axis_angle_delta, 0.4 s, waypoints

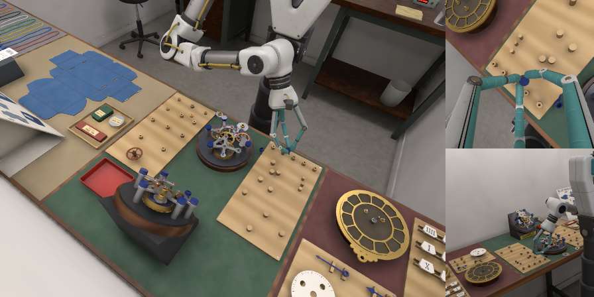R 275 165 935, 23 49 -84, 11 -87 -48, 11, tips 0 -5 198, 14 8 199, -13 7 199. Camera 827 175 1547, -56 -25 -79, -50 86 8

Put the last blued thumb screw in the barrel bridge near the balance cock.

position: 5.9 -9.1 2.4; rotation: -0.86 -0.01 0.51 31.2; gripper: 0.0; thumb: 0.0 0.7 -0.3; index: -1.5 -0.6 -0.5; middle: 1.4 -0.6 -0.5
